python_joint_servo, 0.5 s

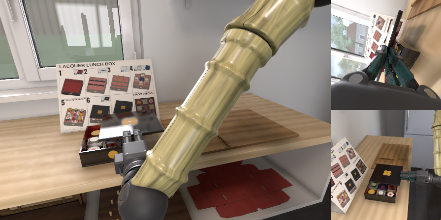R joints 121 -15 52 113 27 97 51, 666 281 92, 99 13 1, 1 -1 -100, 8. Torso joints 524. Base. Camera 189 233 356, 93 -10 -36, -11 -99 -3
arm.servo_j([2.110, -0.269, 0.911, 1.976, 0.479, 1.702, 0.893])
arm.gripper.move(0.008)
torso.move(0.524)
base.move(0.000, 0.000, 0.000)

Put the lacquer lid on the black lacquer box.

arm.servo_j([2.036, -0.326, 1.000, 1.897, 0.468, 1.764, 0.794])
arm.gripper.move(0.000)
